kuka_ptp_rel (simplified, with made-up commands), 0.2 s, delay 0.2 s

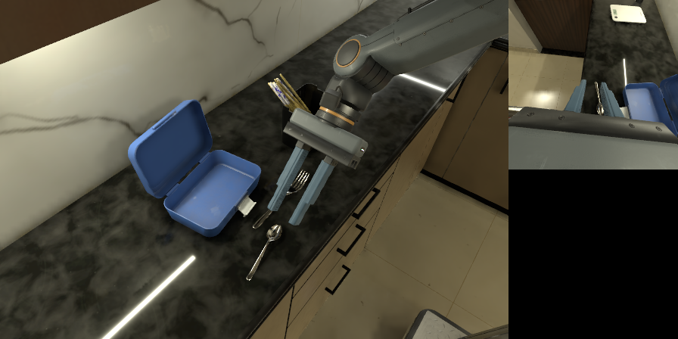R joints -8 27 106 55 56 64, 606 264 1010, 1 69 -73, 100 -3 -2, 36. Torso joints 625. Camera 392 612 1531, 44 -54 -72, -77 -64 1

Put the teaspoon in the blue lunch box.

PTP_REL {A1 -0.90, A2 4.08, A3 -1.85, A4 0.46, A5 -1.74, A6 -2.93}
